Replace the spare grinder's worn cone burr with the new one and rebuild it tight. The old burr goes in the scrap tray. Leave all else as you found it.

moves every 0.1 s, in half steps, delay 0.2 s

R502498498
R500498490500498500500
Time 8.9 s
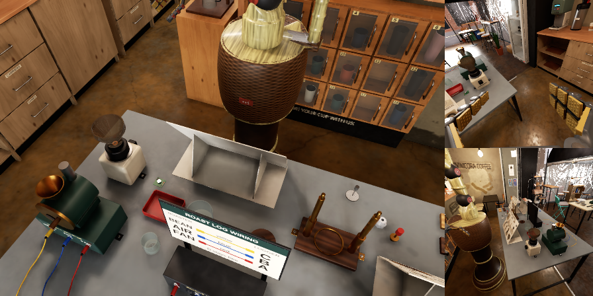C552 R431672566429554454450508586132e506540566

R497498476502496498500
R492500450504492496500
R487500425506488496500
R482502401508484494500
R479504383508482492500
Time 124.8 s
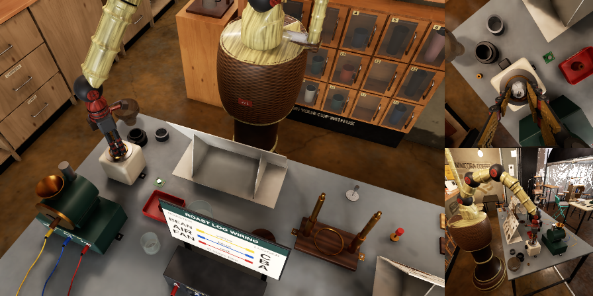C552 R397724432500600500558500418042e458582476

hold
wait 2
R502486502
R502472502
R500452504
R498436510500502500482
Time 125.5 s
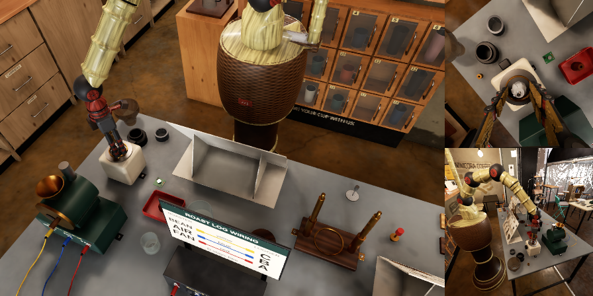C552 R397723432500600500558500418052e458581476

R487426527500506500500
R474426547500510500500
R461438572500514500500
R450452588500516500500
R446480598500518500500
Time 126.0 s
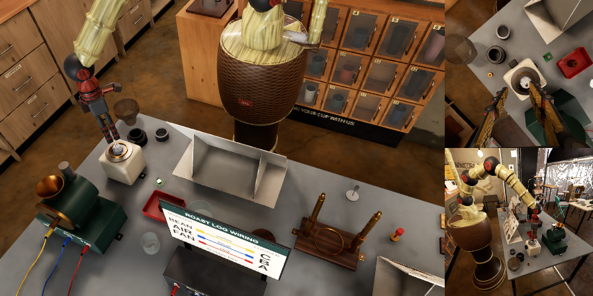C552 R393707439500600500554500416049e461572482

R446504596502520500500
R454540586502518500500
R461564570502514500500
R474586553500510500500
R482596535500506502500
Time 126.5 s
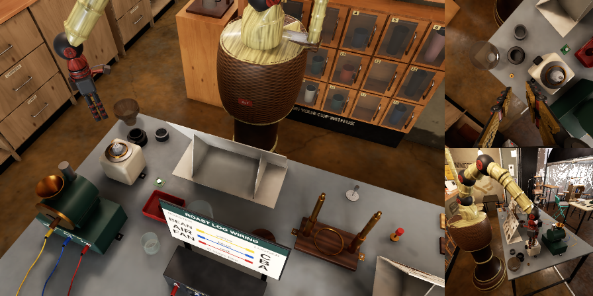C552 R379708462500600500540500408034e454572494

R495602518
R504602508
R506594502
R504580500
R504556498500500502500
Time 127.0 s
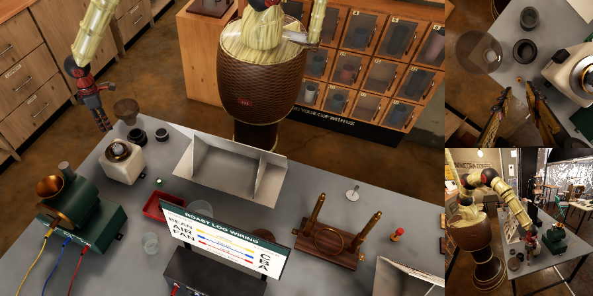C552 R376734468501600500537500407034e444588495

R506536500
R504514500
hold
R502496500
hold
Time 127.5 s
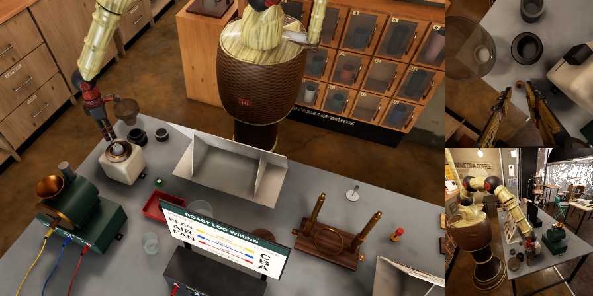C552 R376745468500600500537500407034e441598494

hold
R502502500
R504506500
R504516502
R502522502
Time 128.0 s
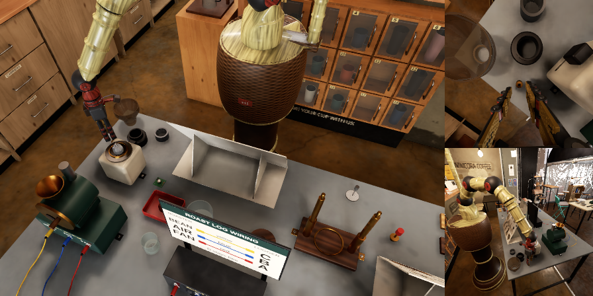C552 R376746468500600500537500407034e441598494

R502530502
R502532502
R504532502
R502526500
R504520500
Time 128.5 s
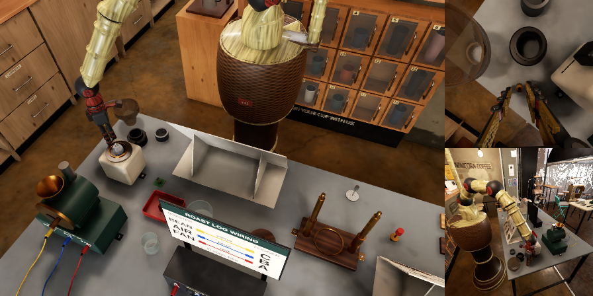C552 R376754468500600500537500407034e439604493

R504510502
R502502502
hold
R502496500500500500478
hold
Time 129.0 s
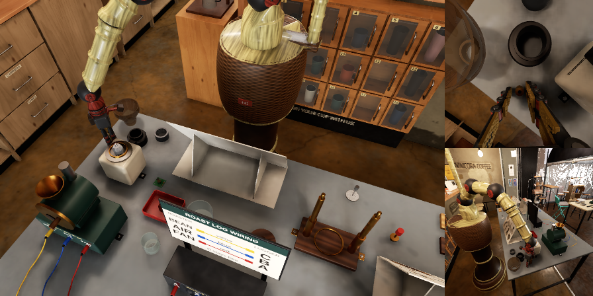C552 R376758468500600500537500407034e438608493

hold
hold
hold
hold
hold
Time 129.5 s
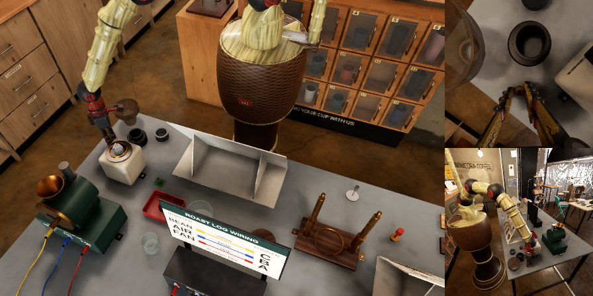C552 R376758468500600500537500407023e438608493

hold
hold
R504496502500500502504
hold
hold
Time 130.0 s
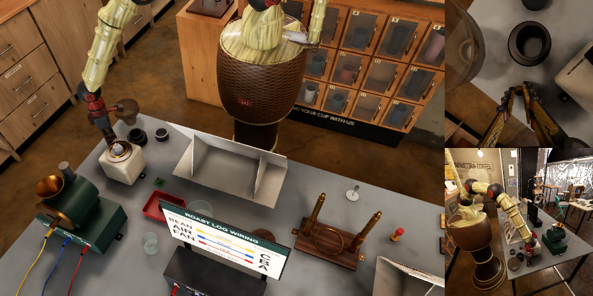C552 R376758468500600500537500407019e438608493

R502496500
hold
hold
hold
R502488502
R502478502500498500500
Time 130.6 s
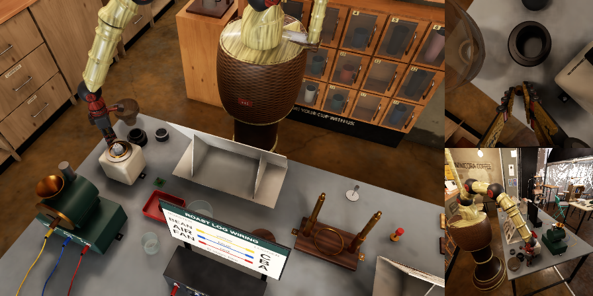C552 R376758468500600500537500407019e438608493

R502460500500486500500
R504444500500468500500
R502426498500446500500
R504416498500428498500
R504412496500410498500
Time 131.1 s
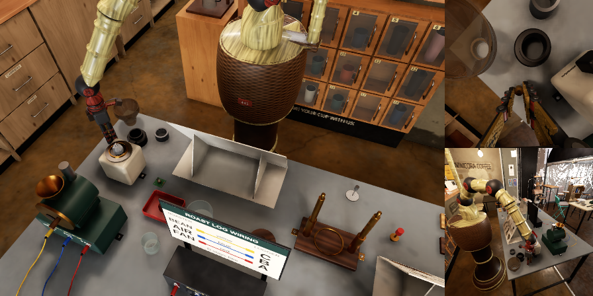C552 R376750468499600500550500413019e440602493

R506412492498400498500
R511416486498396498500
R515422477500396498500
R524430467500394500500
R528434459500394500500
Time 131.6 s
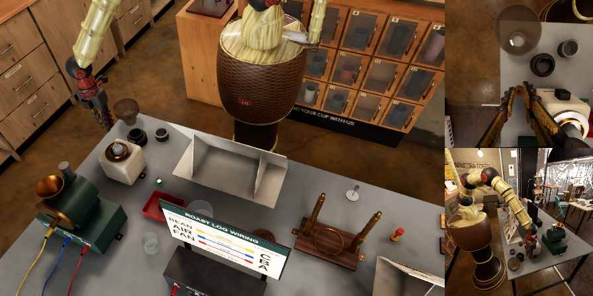C552 R377729466500600500597500477019e445587494

R530440453500396498500
R530444451500396498500
R534456447498394498500
R536464446498394500500
R541478442498396498500
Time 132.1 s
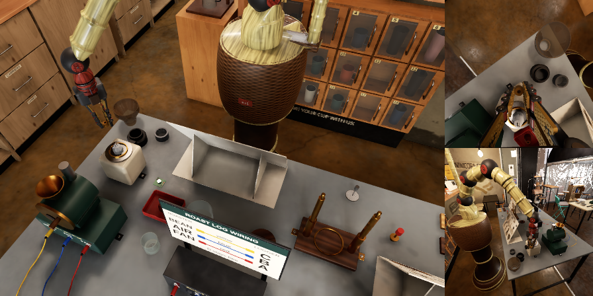C552 R384714454500600501577500564019e453577490

R541486438498396498500
R541496440498400498500
R537500444498406500500
R532502455498424500500
R524504467498444500500
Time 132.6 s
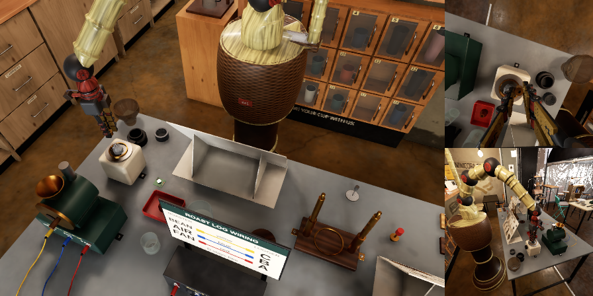C552 R393711439500600501497499600019e459574483

R515506483498468500500
R508506492498486500500
R504502498500496500500
hold
hold
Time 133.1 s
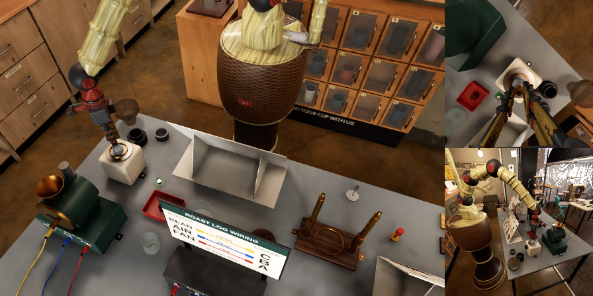C552 R397714432500600500462500593019e461575479

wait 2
R504496502
R506500504
R506504504
R504506502
R502506500
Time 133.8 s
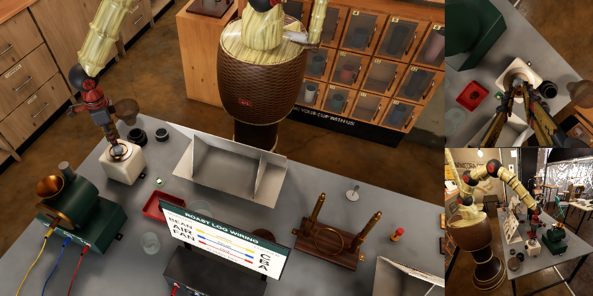C552 R397714432500600500462500593019e461575478

R502508500
R504508502
R504508502
R504508502
R504496502
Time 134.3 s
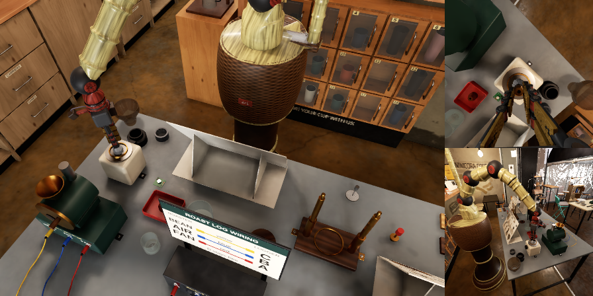C552 R397717432500600500462500593019e460577478

hold
hold
hold
hold
hold
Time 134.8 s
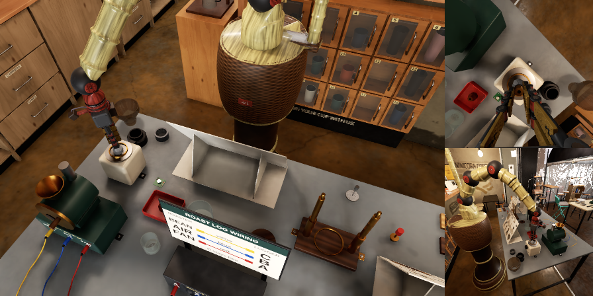C552 R397717432500600500462500593019e460577478

R504496502500548500500
R504498502500598500500
R504498502500626502500
R504498502502628502500
R504498502502628500500
R504498504502628500500
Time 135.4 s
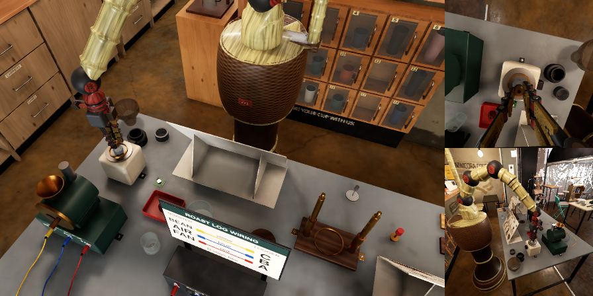C552 R397717432499600500527501596019e461577478

R504498504502628500500
R504498504502628500500
R506498504502628500500
R506498504502628500500
R506498502502628500500
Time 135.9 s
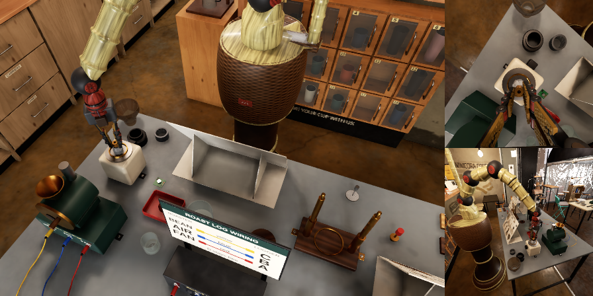C552 R397717432499600500598501518019e461577478

R506498502502628500500
R506498502502628500500
R506498502500628500500
R506498502500628500500
R506498502502628500500
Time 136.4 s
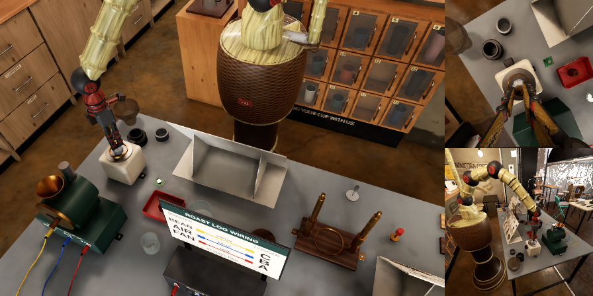C552 R397717432500600500559500419019e460577478

R506498502502628500500
R506498502502628500500
R506498502502628500500
R506498500502628500500
R506498500502628500500
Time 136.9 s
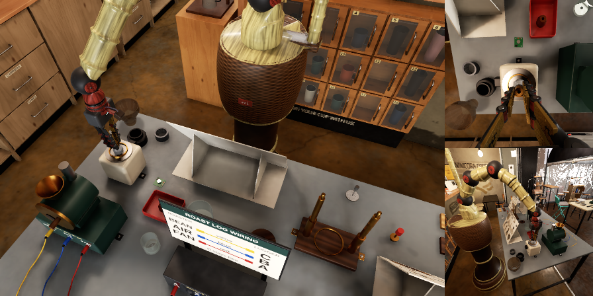C552 R397717432500600500453500412019e460577478

R504498500502628500500
R504498500502628500500
R504498502502628500500
R504498502502628502500
R504498502502620502500
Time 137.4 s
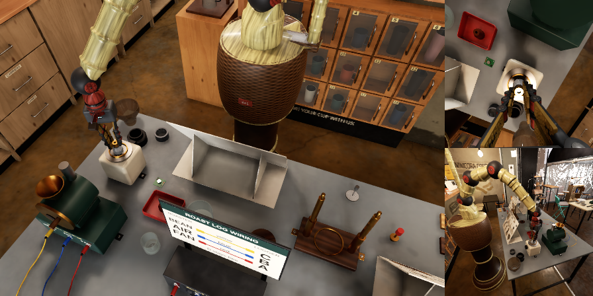C552 R397717432500600500400500504019e460577478

R504498502502578500500
R504498502500532500500
hold
hold
R504498502500500500510
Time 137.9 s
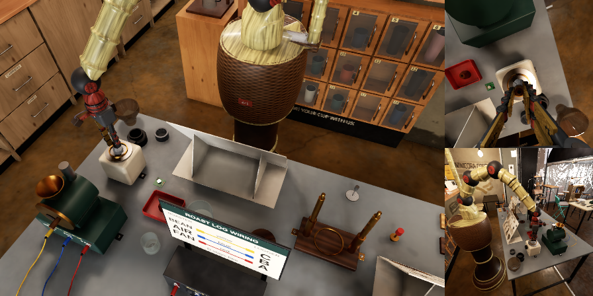C552 R397717432500600500425500566019e460577478

R504498502500500500509
hold
hold
hold
hold
R502496500500492500500
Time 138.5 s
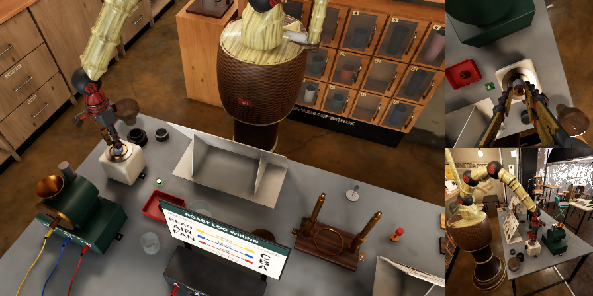C552 R398718432500600500425500566028e460578478

R502496500500450500500
R502496500500406500500
R502494502498380500500
R504494502498374500500
R504496502498374500500
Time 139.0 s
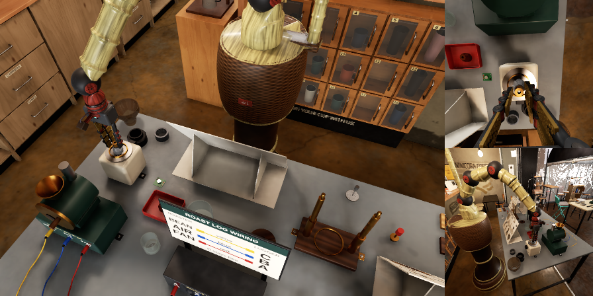C552 R397718432500600500404500529028e460578478

R502496500500374500500
R502496500500374498500
R502496500498374498500
R502496502498374498500
R502494502498374500500
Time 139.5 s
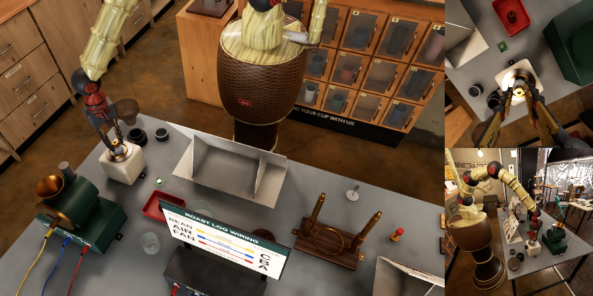C552 R397717432500600500431500428028e460578478

R502494502498372500500
R504496502498372500500
R502496502500374500500
R502496500500374500500
R502496500498374500500
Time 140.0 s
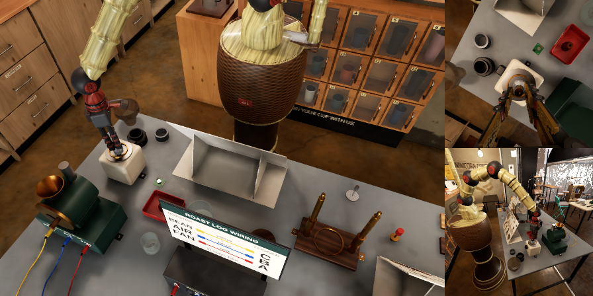C552 R397717432500600500534500406028e460578478

R504496500498374498500
R502494502498374500500
R502494502498374500500
R502496502498374500500
R504496500500374500500
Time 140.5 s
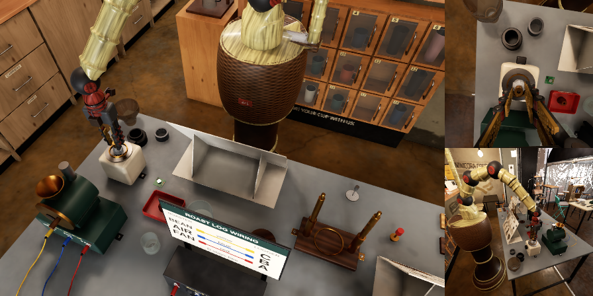C552 R397717432500600500599500488028e460578478

R502496500500374500500
R502496500498382500485
R502496502498422500500
hold
hold
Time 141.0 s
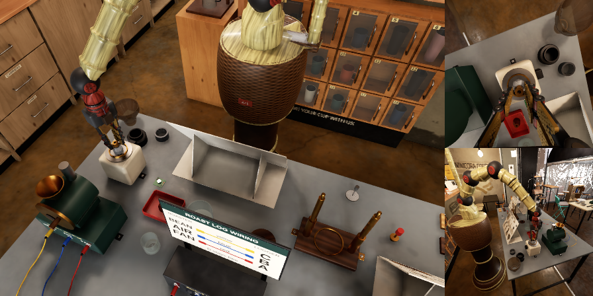C552 R397717432500600500559500581028e460578478

R504496500500500500500
hold
hold
hold
R504496502500508500493
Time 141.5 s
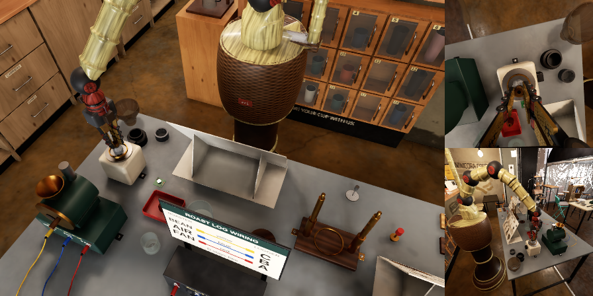C552 R397717432500600500554500584019e460578478

R504496502500550500504
R504496502502594500500
R504496500502620500500
R504496500502626500500
R504496500500628500500
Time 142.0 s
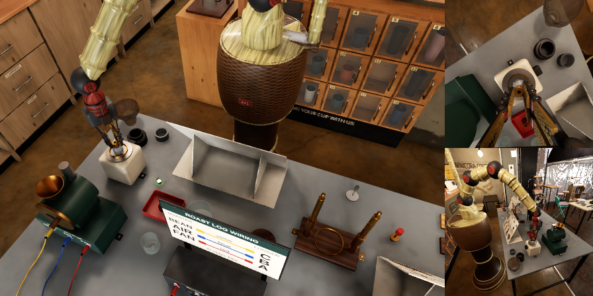C552 R397717432500600500584500554019e461578478

R504496500500626502500
R504496500502626502500
R504496500502626500500
R504496500500626500500
R502496500500626502500
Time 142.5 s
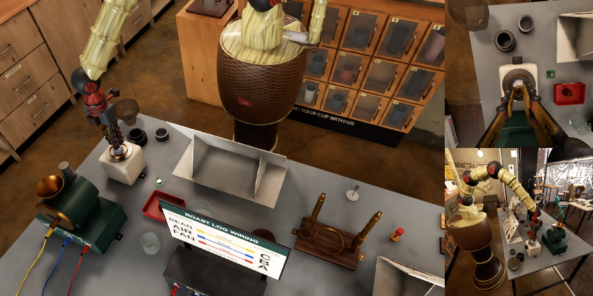C552 R397717432500600500586500449019e461578478

R502496500500626502500
R502496500502626502500
R502496500502628500500
R502496500502628500500
R502496500500626502500
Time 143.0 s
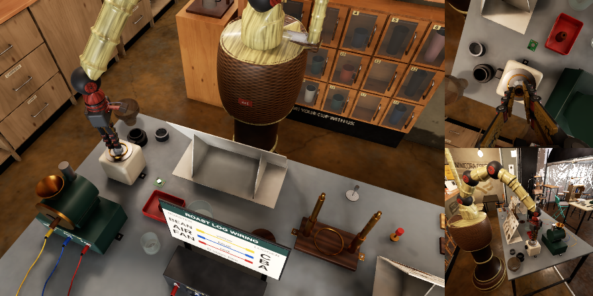C552 R397717432500600500493500400019e461578478

R502496500502626502500
R502496500502626502500
R502496500502626502500
R502496502500626502500
R502496502500626502500
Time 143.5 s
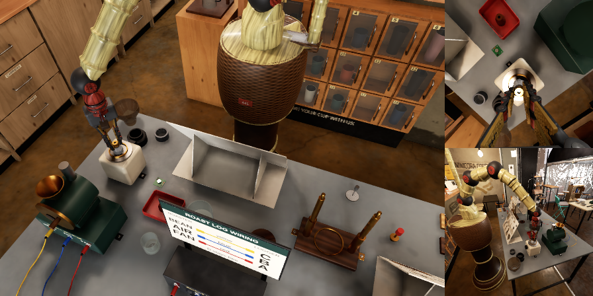C552 R397717432500600500408500462019e460578478

R502496502502626502500
R502496502502618502500
R502496502502578500500
hold
R502496502500506500500
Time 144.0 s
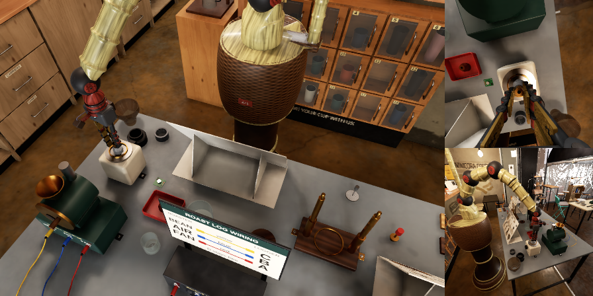C552 R397717432500600500421500562019e460578478

hold
hold
R504496502500500502510
R504496502500500502508
hold
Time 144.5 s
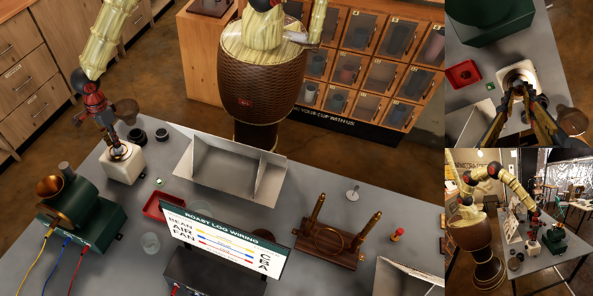C552 R397717432500600500425500567019e460578478

hold
hold
hold
R502496500500472500500
R502496500500426500500
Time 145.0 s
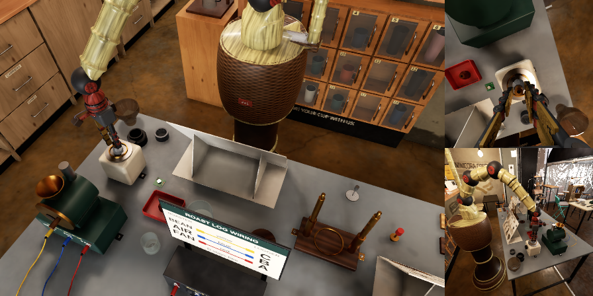C552 R397717432500600500425500567027e461578478

R502496502498390498500
R504496502498376498500
R502496502498374500500
R504496502498374500500
R504496502500374500500
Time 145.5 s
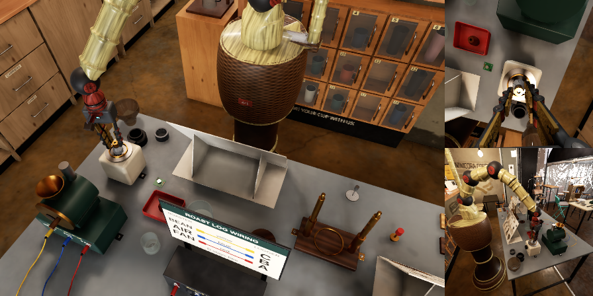C552 R397717432500600500400500496027e460578478

R504496502500374500500
R502496500498374500500
R502496500498374498500
R502496502498374498500
R502496502498372500500
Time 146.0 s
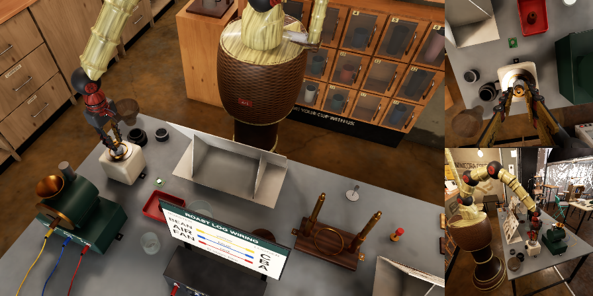C552 R397717432500600500458500409027e461578478

R504496502498372500500
R504496502500374500500
R504496500500374500500
R502496500498374500500
R502496500498374500500
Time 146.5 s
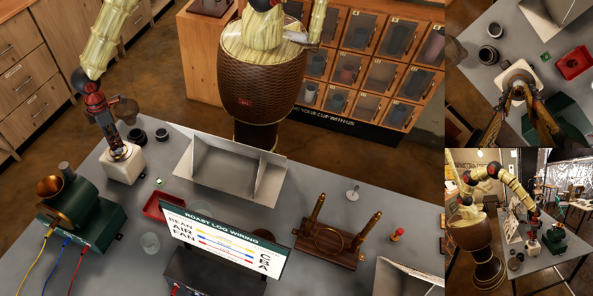C552 R397717432500600500563500422027e461578478

R502496502498374500500
R504496502500374500500
R504496502500374500500
R504496500498374500500
R502496500498374500500
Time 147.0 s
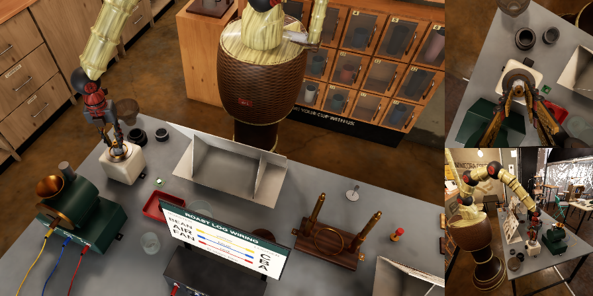C552 R397717432500600500598500521027e461578478

R502496502500400500485
R502496502500446500500
hold
hold
hold
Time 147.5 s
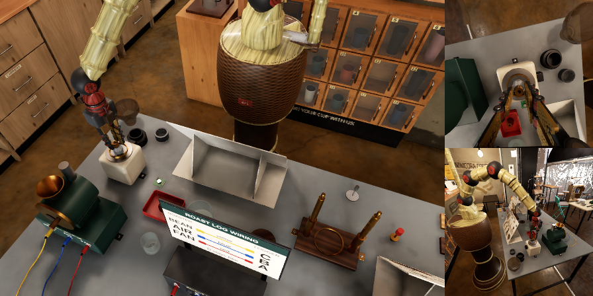C552 R397717432500600500553500585027e461578478

hold
hold
hold
R504496502500528500500
R504496502500574500504
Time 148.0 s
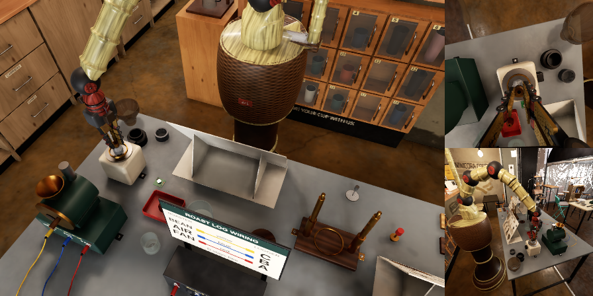C552 R397717432500600500554500584019e461578478

R504496502502610500500
R504496502502624500500
R504496500502626500500
R504496500502626500500
R504496500502626502500
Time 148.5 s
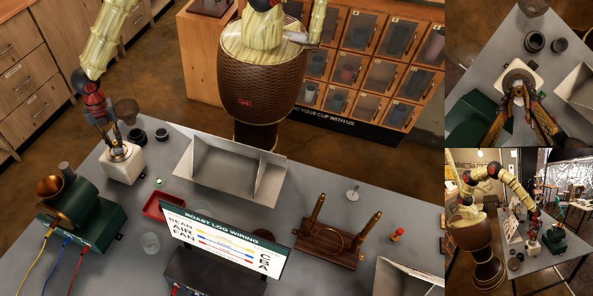C552 R397717432500600500597500524019e461578478

R504496500502626502500
R504496500500626502500
R504496500500626500500
R504496500500626500500
R502496500502628502500
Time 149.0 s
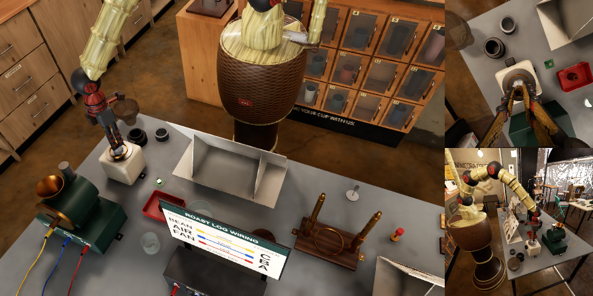C552 R397717432500600500565500424019e461578478

R502496500502628502500
R502498500502626502500
R502498500500626502500
R502498500500626502500
R502498500500626502500
